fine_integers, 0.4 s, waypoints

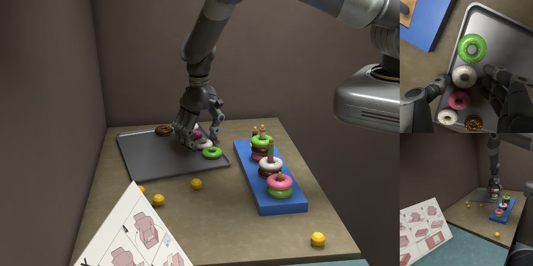R 582 120 40, 0 0 -100, 31 95 0, 70, tips 0 -48 175, 30 45 178, 0 46 178, -30 45 178. Camera -207 1144 629, 56 -72 -40, -80 -60 -3
58187,12034,3998,-4872,-31034,-40,6986,0,-4758,17542,3034,4501,17774,0,4559,17766,-3034,4501,17783

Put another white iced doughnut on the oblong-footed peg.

58909,14349,3597,-4881,-31053,-42,7028,0,-4797,17545,3034,4524,17779,0,4569,17758,-3034,4463,17779
